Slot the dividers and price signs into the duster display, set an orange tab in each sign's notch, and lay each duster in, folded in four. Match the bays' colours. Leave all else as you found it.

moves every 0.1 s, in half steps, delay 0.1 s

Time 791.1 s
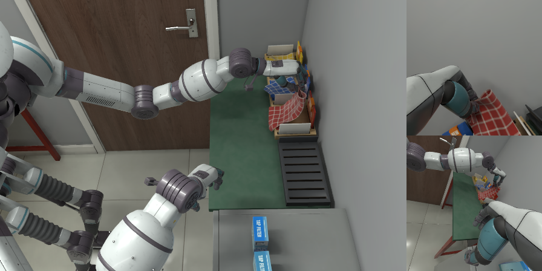C551 R482732381500600499553500585071t521513653i529604655m505603654e397709279 L575728490557582499418557501000t520456653i527438655m506441653e420749502

L510510500
L512510501
L512512501
L512510501
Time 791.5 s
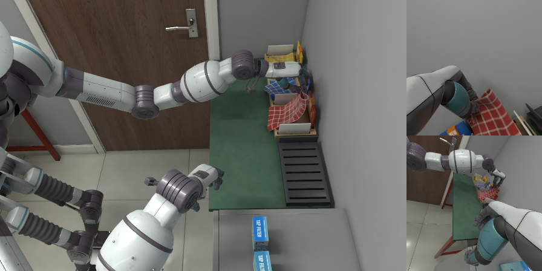C551 R482732381500600499553500585071t521513653i529604655m505603654e397709279 L577731490557582499418557501000t520456653i527438655m506441653e421748501

L510510500
L507506500
L506506502
L504504501
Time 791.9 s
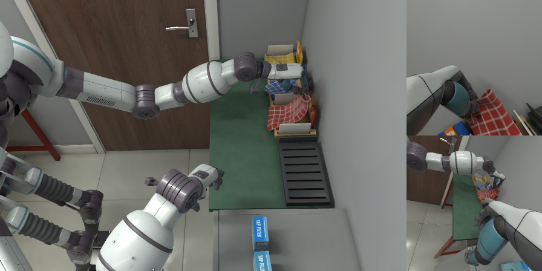C551 R482732381500600499553500585071t521513653i529604655m505603654e397709279 L579733490557582499418557501000t520456653i527438655m506441653e421747501

L503502500
hold
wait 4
L500498500
L500496500
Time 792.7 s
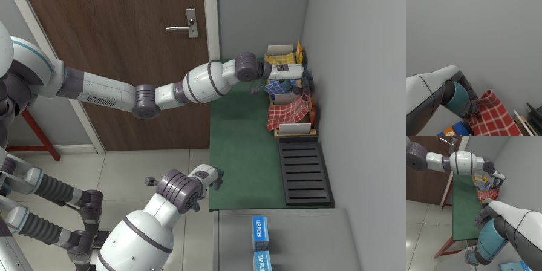C551 R482732381500600500553500585071t521513653i529604655m505603654e397709279 L580734490558582499418558501000t520456653i527438655m506441653e422747500

L500494503
L500494503
L500494503
L502494501
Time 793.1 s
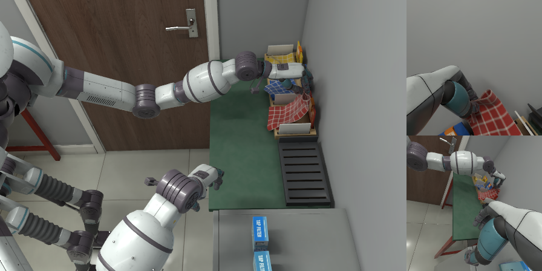C551 R482732381500600500553500585071t521513653i529604655m505603654e397709279 L580733491558582499418558501000t520456653i527438655m506441653e422747501

L500494503
L499494502
L499494502
L502494501
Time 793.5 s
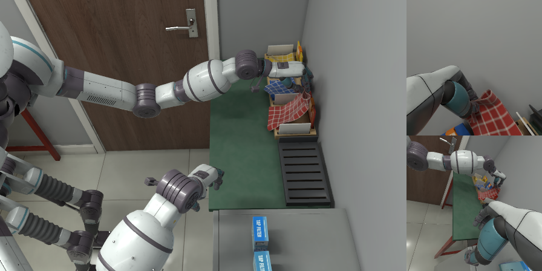C551 R482732381500600500553500585071t521513653i529604655m505603654e397709279 L580731491558582499418558501000t520456653i527438655m506441653e422746501

L502496501
hold
L499498502
hold
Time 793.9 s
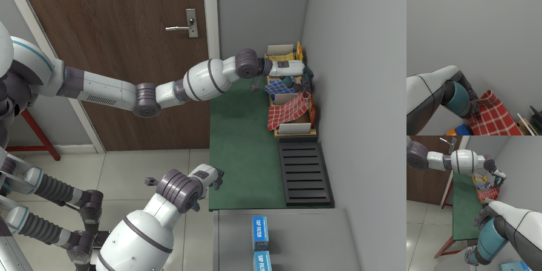C551 R482732381500600500553500585071t521513653i529604655m505603654e397709279 L580730491558582499418558501000t520456653i527438655m506441653e423746501

hold
hold
hold
hold
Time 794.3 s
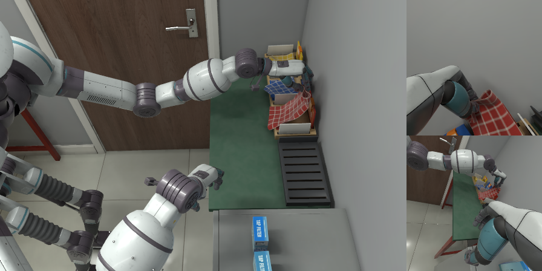C551 R482732381500600500553500585071t521513653i529604655m505603654e397709279 L580730491558582499418558501000t520456653i527438655m506441653e423746501

hold
hold
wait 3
L502500501502498501500
L502498501
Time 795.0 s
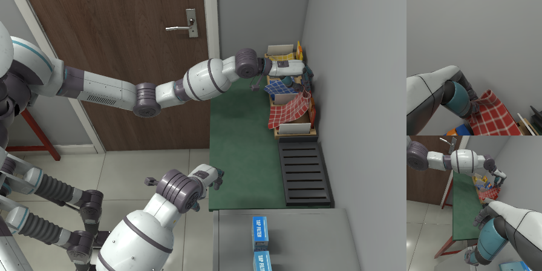C551 R482732381500600500553500585071t521513653i529604655m505603654e397709279 L580730491558582499418558501000t520456653i527438655m506441653e423746501

L500496500
L499496502500498500500
L499494504
L499494504499498502500
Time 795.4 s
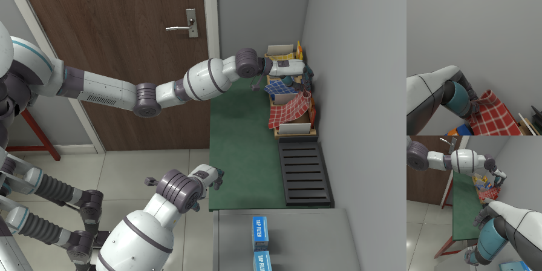C551 R482732381500600500553500585071t521513653i529604655m505603654e397709279 L580730492557582501418557500000t520456653i527438655m506441653e423745501

L501494506
L502494504500498500500
L499494504500496500500
L499494502
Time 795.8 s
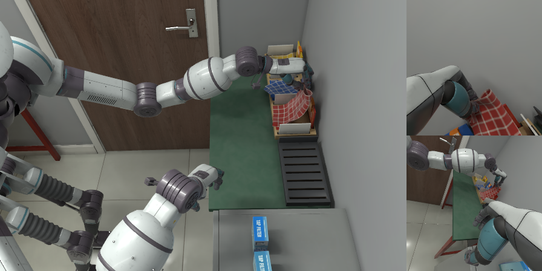C551 R482732381500600500553500585071t521513653i529604655m505603654e397709279 L580729493557582501418557499000t520456653i527438655m506441653e424745501

L499496502
hold
hold
hold
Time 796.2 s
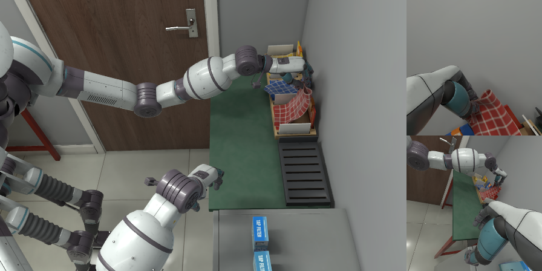C551 R482732381500600500553500585071t521513653i529604655m505603654e397709279 L580728493557582502418557497000t520456653i527438655m506441653e424745500

L500502500
L501506498
L501512498
L501516496
L501518496501500498500
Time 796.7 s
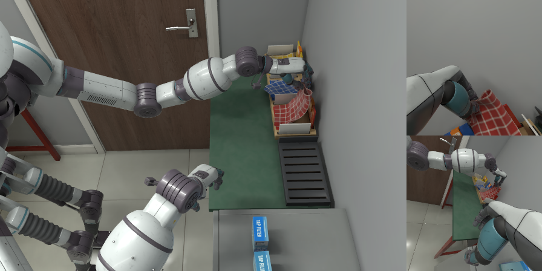C551 R482732381500600500553500585071t521513653i529604655m505603654e397709279 L580729493556582502418557498000t520456653i527438655m506441653e424745500

L501520496500502497500
L499522494
L498522496
L498522496500500497500
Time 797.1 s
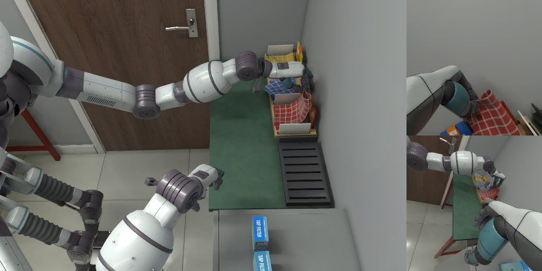C551 R482732381500600500553500585071t521513653i529604655m505603654e397709279 L580733492557582501418557498000t520456653i527438655m506441653e422747500

L500522497501500496500
L498522496501502496500
L497522498499502494500
L494524498500500493500
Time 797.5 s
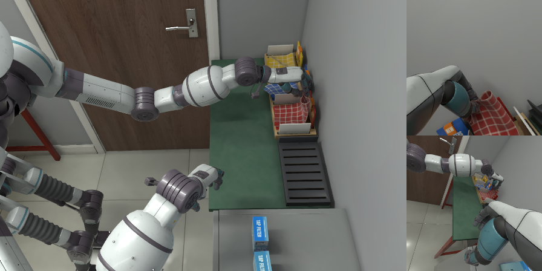C551 R482732381500600500553500585071t521513653i529604655m505603654e397709279 L580738491559580501420559499000t520456653i527438655m506441653e420749499

L494522498501500491500
L491520499501500491500
L490522500500500490500
L491522499500500490500
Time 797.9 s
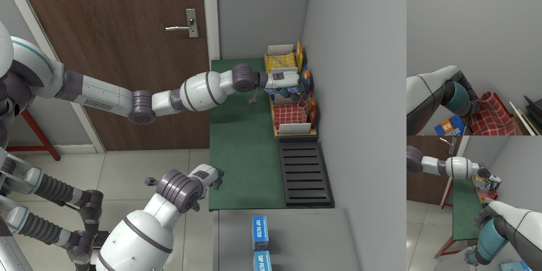C551 R482732381500600500553500585071t521513653i529604655m505603654e397709279 L579742491564577501423564499000t520456653i527438655m506441653e416754499

L490524500500500490500
L488518499499500487500
L486520500499500487500
L484518501501500488500
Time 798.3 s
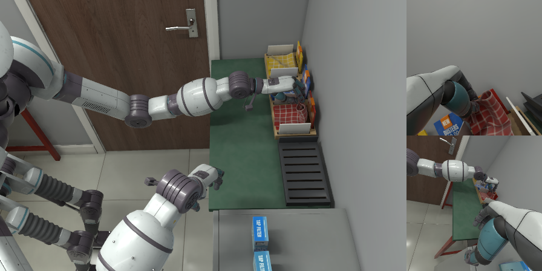C551 R482732381500600500553500585071t521513653i529604655m505603654e397709279 L577747491570572501428570499000t520456653i527438655m506441653e411759498

L483520503501500488500
L484518501501500488500
L483518500500500490500
L483514500499500492500
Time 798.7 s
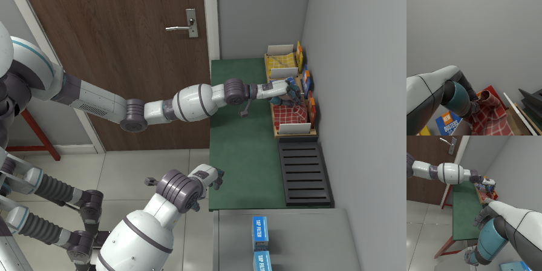C551 R482732381500600500553500585071t521513653i529604655m505603654e397709279 L573750491576565502435576499000t520456653i527437655m506441653e405764497

L483516503500500493500
L485514504500500493500
L486514502500500493500
L490508500
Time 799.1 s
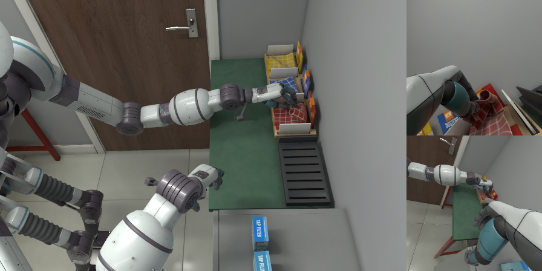C551 R482732381500600500553500585071t521513653i529604655m505603654e397709279 L570753492579561501439579499000t520456653i527437655m506441653e400768497

L494506501501500496500
L497504500
hold
hold
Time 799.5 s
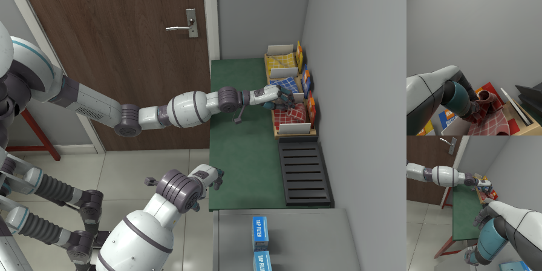C551 R482732381500600500553500585071t521513653i529604655m505603654e397709279 L569755492581558501442581499000t520456653i527437655m506441653e398770496

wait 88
L497500500
L494500501
L493502503
L492502501
